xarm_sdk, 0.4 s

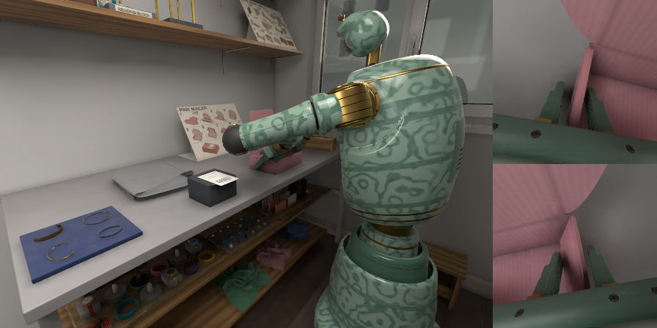R 511 -100 39, 71 0 -70, 1 -100 2, 36. L 504 110 27, 69 10 -72, 8 -99 -6, 30. Base. Camera -100 876 338, 63 -71 -30, -75 -66 -2
right.set_servo_cartesian([510.9, -100.3, 39.4, 178.8, -45.4, 1.5])
right.set_gripper_position(278)
left.set_servo_cartesian([503.6, 109.7, 27.4, -175.2, -43.8, 1.4])
left.set_gripper_position(233)
base.move(0.0, 0.0, 0.0)

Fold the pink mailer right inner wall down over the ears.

right.set_servo_cartesian([512.1, -107.1, 33.8, 174.4, -45.3, 1.6])
right.set_gripper_position(0)
left.set_servo_cartesian([507.1, 111.1, 18.4, -174.6, -45.2, 1.4])
